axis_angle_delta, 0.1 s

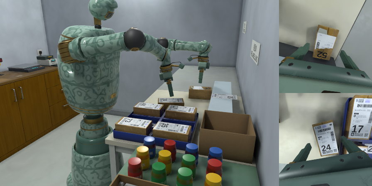R 485 69 121, 20 6 -98, 27 -96 0, 100. L 612 373 127, -7 0 -100, -10 99 1, 102. Base. Camera 744 -1073 475, -35 89 -30, 93 36 -2

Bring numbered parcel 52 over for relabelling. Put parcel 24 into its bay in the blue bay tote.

right position: 0.2 0.1 -2.9; rotation: 0.41 -0.91 0.00 1.5
left position: 0.3 -0.1 -3.4; rotation: -0.01 0.03 -1.00 1.0
base: 0.0 0.0 0.0
